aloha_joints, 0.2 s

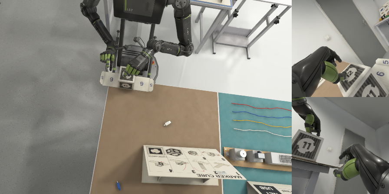R joints -21 25 -41 103 50 65 -34, 348 -133 12, 98 13 -16, 19 -24 95, 24, tips 15 20 125, 15 74 126, 6 44 74, -10 41 66, -21 39 60. L joints 20 24 -44 131 -1 -54 32, 442 -9 127, 55 -36 -76, -64 40 -66, 20, tips 15 -23 124, 15 -73 125, 6 -43 74, -10 -40 66, -21 -39 59. Torso joints 374. Base. Camera 936 32 1101, -36 7 -93, -10 99 12
[0.341, 0.423, -0.772, 2.292, -0.014, -0.940, 0.567, 0.21, 0.015, -0.023, 0.124, 0.015, -0.073, 0.125, 0.006, -0.043, 0.074, -0.010, -0.040, 0.066, -0.021, -0.039, 0.059, -0.369, 0.429, -0.710, 1.798, 0.881, 1.129, -0.590, 0.25, 0.015, 0.020, 0.125, 0.015, 0.074, 0.126, 0.006, 0.044, 0.074, -0.010, 0.041, 0.066, -0.021, 0.039, 0.060, 0.374, 0.000, 0.000, 0.000]

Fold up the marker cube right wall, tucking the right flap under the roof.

[0.333, 0.423, -0.776, 2.281, -0.020, -0.931, 0.567, 0.40, 0.015, -0.004, 0.125, 0.015, -0.073, 0.125, 0.006, -0.043, 0.074, -0.010, -0.040, 0.066, -0.021, -0.039, 0.059, -0.366, 0.428, -0.709, 1.796, 0.882, 1.128, -0.589, 0.25, 0.015, 0.020, 0.125, 0.015, 0.073, 0.125, 0.006, 0.043, 0.074, -0.010, 0.041, 0.066, -0.021, 0.039, 0.060, 0.374, 0.000, 0.000, 0.000]
